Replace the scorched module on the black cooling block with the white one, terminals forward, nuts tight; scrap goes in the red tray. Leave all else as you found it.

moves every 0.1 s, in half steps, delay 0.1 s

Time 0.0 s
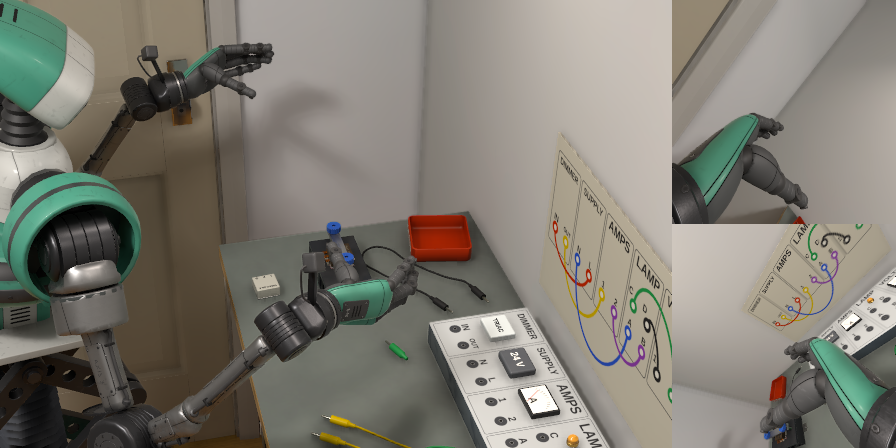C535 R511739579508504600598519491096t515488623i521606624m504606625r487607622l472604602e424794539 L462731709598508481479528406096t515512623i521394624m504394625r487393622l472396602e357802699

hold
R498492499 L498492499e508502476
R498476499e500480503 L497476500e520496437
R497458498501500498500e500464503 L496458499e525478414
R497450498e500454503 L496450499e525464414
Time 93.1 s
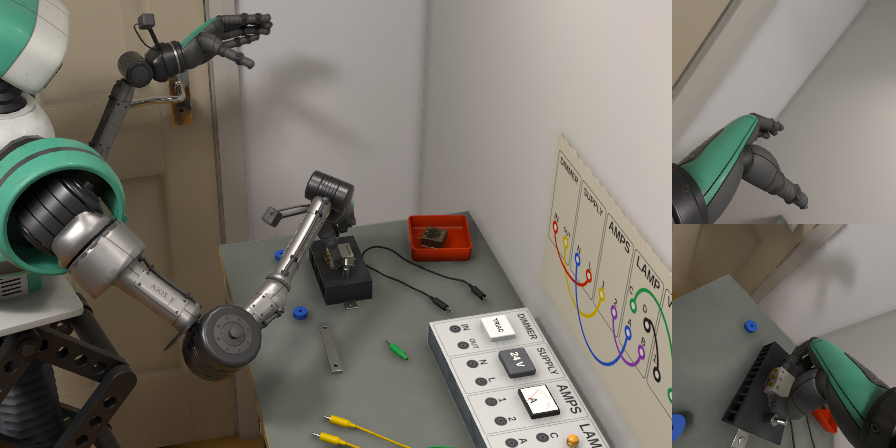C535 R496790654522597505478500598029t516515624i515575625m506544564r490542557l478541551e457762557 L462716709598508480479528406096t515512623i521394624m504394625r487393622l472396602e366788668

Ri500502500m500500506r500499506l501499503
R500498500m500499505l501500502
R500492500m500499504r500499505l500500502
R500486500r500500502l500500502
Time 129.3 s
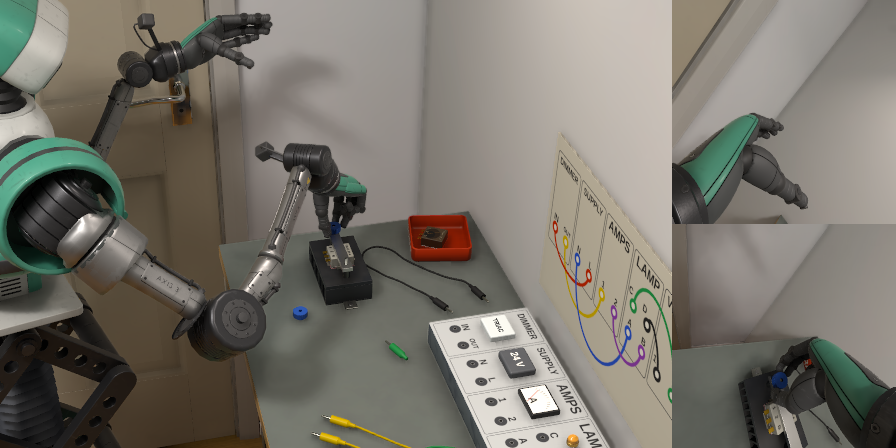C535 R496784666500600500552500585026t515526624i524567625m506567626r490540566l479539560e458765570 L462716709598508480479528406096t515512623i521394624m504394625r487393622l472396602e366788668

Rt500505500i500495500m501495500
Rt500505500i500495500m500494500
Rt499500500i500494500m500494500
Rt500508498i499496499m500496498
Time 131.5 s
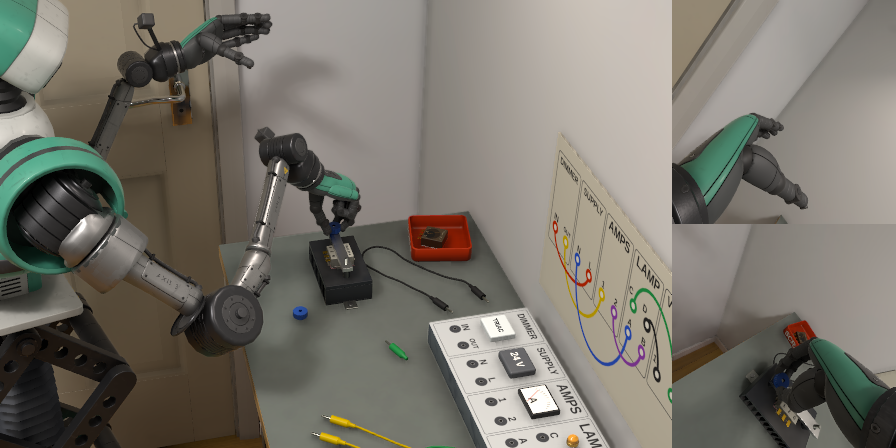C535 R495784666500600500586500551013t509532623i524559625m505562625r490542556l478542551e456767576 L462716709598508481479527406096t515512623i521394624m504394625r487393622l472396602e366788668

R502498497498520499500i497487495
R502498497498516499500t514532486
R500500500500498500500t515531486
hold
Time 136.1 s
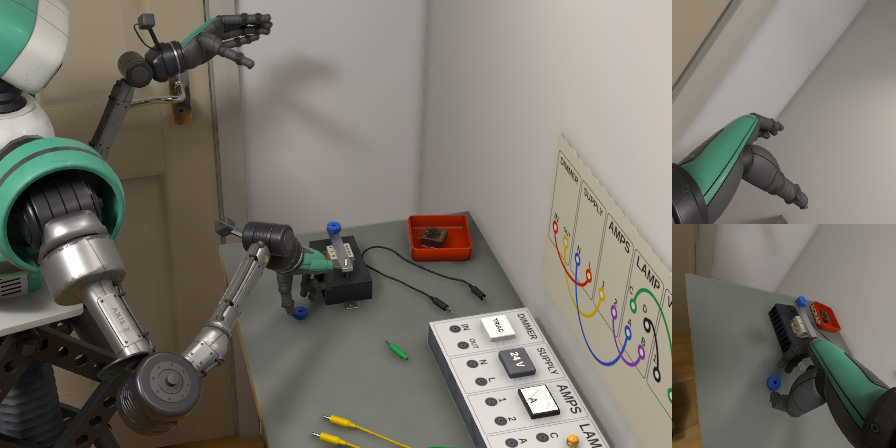C535 R482797626499600500553500585036t515522624i524573625m507572625r490540566l479539560e439760528 L462716709598508480479528406096t515512623i521394624m504394625r487393622l472396602e366788668

Rm500501500
R500502500i500501500
hold
Rt500501500i500499500m500499500
Rt500507500i500493500m500493500
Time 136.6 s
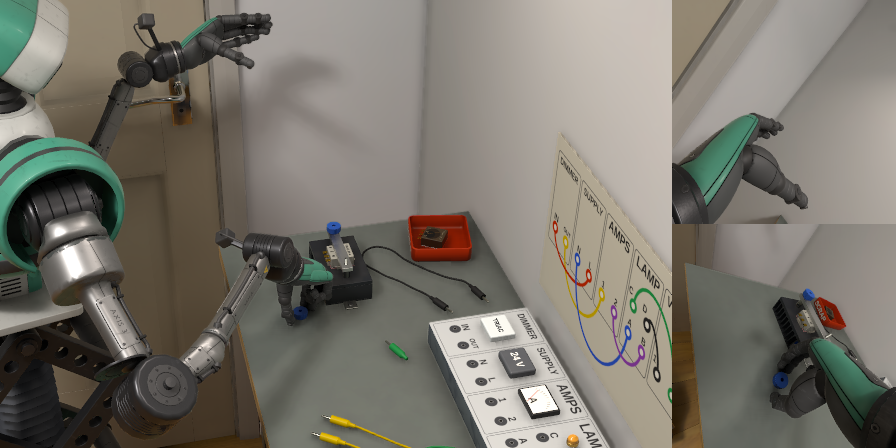C535 R482801626500600500553500585037t515521624i524573625m506573625r490540566l479539560e437761528 L462716709598508480479528406096t515512623i521394624m504394625r487393622l472396602e366788668

Rt500509500i500491500m500492500
Rt500504500i500499500m500498500l500500499
Rt500499500i500499500m500499500l501500500
Rt500503500i500495500m500495500l500500501
Ri500495500m500495500l500500501
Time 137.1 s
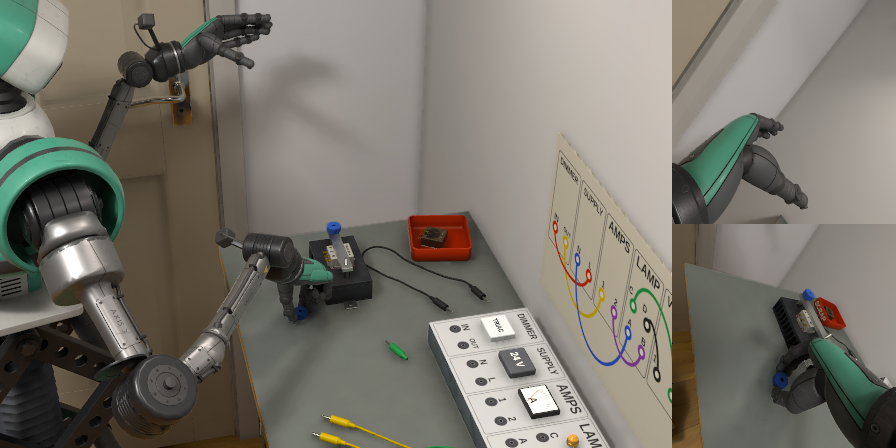C535 R482801626500600500553500585025t515527624i524567625m506567625r490540566l479539559e437761528 L462716709598508480479528406096t515512623i521394624m504394625r487393622l472396602e366788668

Rt500504500i500496500m500496500
Rt500502499i500499499m500499499l500500499
Rt501506498i499498499m500497498r500500498l500500498
Rt501508498i499497499r500500497l501500497
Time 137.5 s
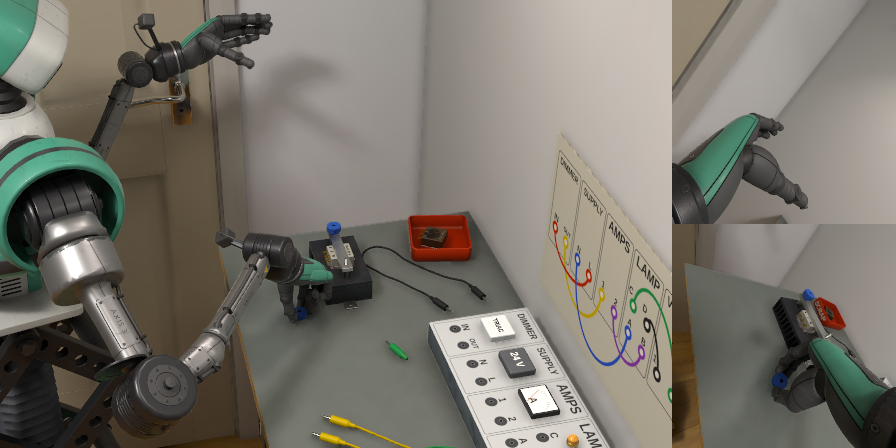C535 R482801626500600500553500585019t515529624i524563625m506563626r490540566l479539560e437761528 L462716709598508480479528406096t515512623i521394624m504394625r487393622l472396602e366788668

Rm500496499
Rr500500497l501501497
Rt500507498i500496499r500500497
Rr500500497l500500498
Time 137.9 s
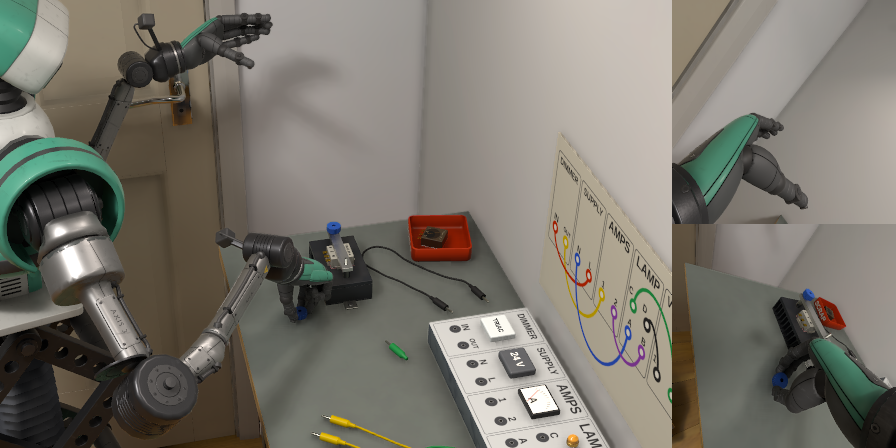C535 R482801626500600500553500585018t515530624i523563625m506563625r490540562l479539556e437761528 L462716709598508480479528406096t515512623i521394624m504394625r487393622l472396602e366788668

R500496500r500500497l500500498
R500474500
R500442500r500501497l500501498
R503416502
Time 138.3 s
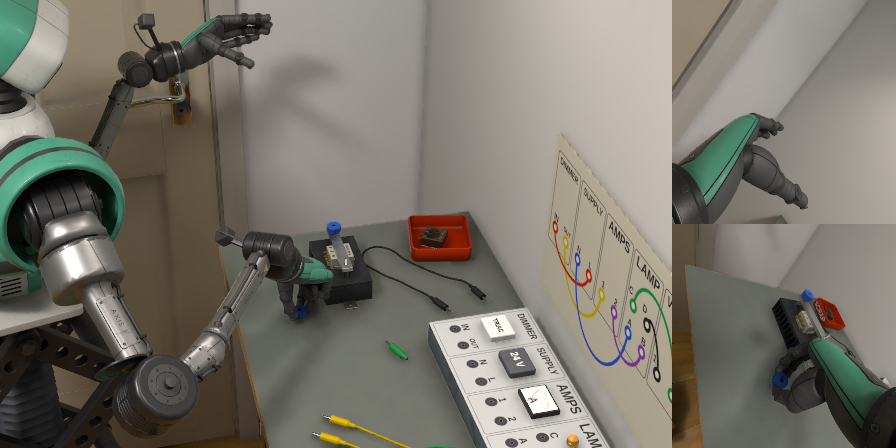C535 R482799626500600500553500585017t515530624i524562625m506563625r491540559l479540554e438760528 L462716709598508480479528406096t515512623i521394624m504394625r487393622l472396602e366788668

R508402509
R531418526r499501499l500501499
R558444546
R574466561
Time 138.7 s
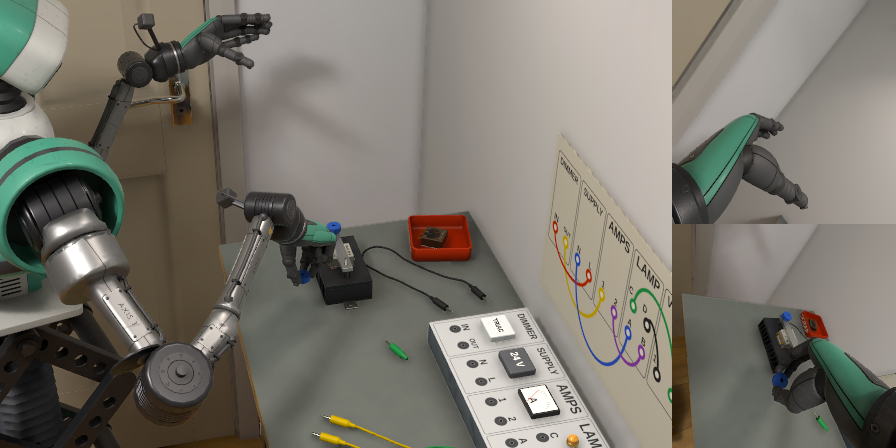C535 R485781628500600500553500585017t515530624i524562625m506563625r490541557l479541552e445757532 L462716709598508480479528406096t515512623i521394624m504394625r487393622l472396602e366788668

R576480565r500502499
R558500549
R534520528
R514522511
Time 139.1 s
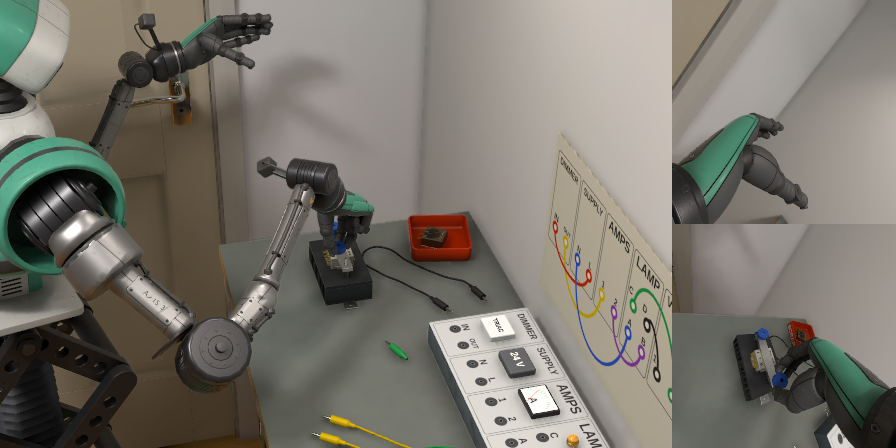C535 R499777641499600500553501585017t515530624i524562625m506563625r490543556l478542551e455760549 L462716709598508481479527406096t515512623i521394624m504394625r487393622l472396602e366788668

R506510502
hold
hold
hold
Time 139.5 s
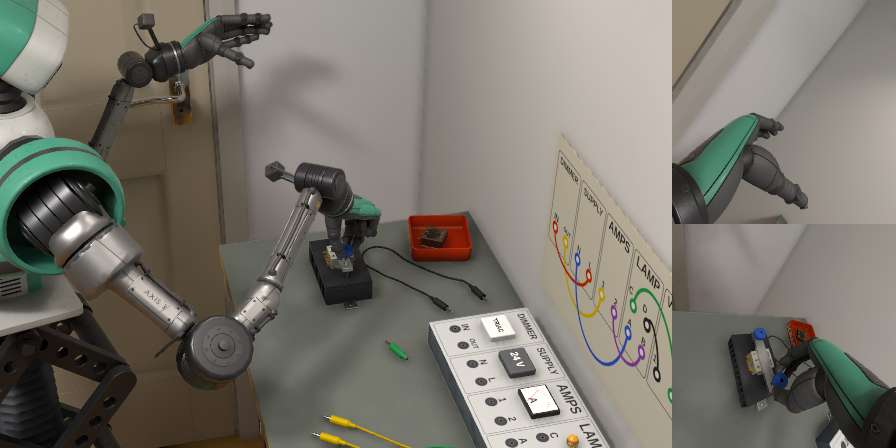C535 R501780642499600500553500585017t515530624i524562625m506563625r490543556l478542551e455761551 L462716709598508480479528406096t515512623i521394624m504394625r487393622l472396602e366788668

R499500502
R500502500500498497500
R500504500
R500506500
R500508500
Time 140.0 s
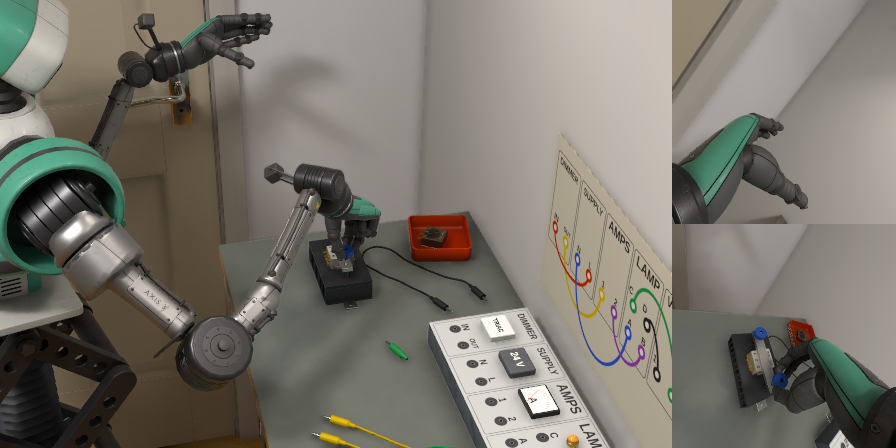C535 R502780642501600500552500585017t515530624i524562625m506563625r490543556l478542551e455761550 L462716709598508480479528406096t515512623i521394624m504394625r487393622l472396602e366788668

R500508500
R500508500
R500506500
R498506499
